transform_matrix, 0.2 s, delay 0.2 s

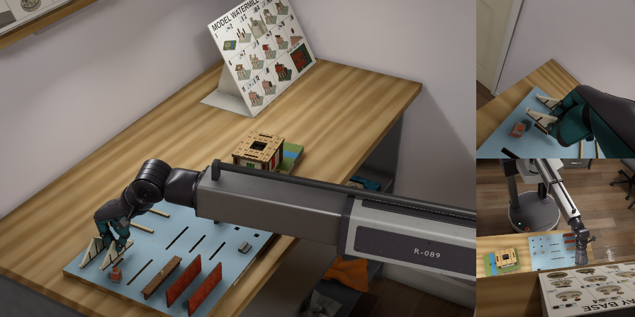R 896 -55 921, 0 0 -100, 96 -28 0, 1, tips 15 39 122, 23 55 121, 6 55 123, -8 29 71, -16 30 62. Base. Camera 336 1049 1954, 20 -80 -56, -97 -24 -2
matrix: 0.282 0.959 -0.004 0.896 0.959 -0.282 -0.004 -0.055 -0.005 -0.003 -1.000 0.921; gripper: 0.001; thumb: 0.015 0.039 0.122; index: 0.023 0.055 0.121; middle: 0.006 0.055 0.123; ring: -0.008 0.029 0.071; little: -0.016 0.030 0.062
base: 0.000 0.000 0.000

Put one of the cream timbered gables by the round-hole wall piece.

matrix: 0.282 0.959 -0.005 0.895 0.959 -0.282 -0.004 -0.054 -0.005 -0.004 -1.000 0.925; gripper: 0.000; thumb: 0.017 0.058 0.114; index: 0.022 0.049 0.119; middle: 0.005 0.043 0.118; ring: -0.008 0.028 0.066; little: -0.016 0.031 0.058
